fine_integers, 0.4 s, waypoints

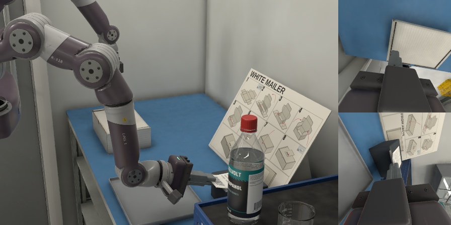R 590 -356 866, 95 0 -30, 30 -1 95, 0. L 483 266 918, 0 1 -100, 2 -100 -1, 0. Base. Camera 108 -1364 1494, 32 87 -37, 94 -35 -1
59016,-35576,86634,14347,14271,10590,26,48313,26558,91848,-31327,-240,-17,0,0,0,0

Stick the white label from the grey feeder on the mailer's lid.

58382,-35258,90915,14494,14323,10549,0,48320,26512,91860,-31337,-239,-18,17,8,-1,1
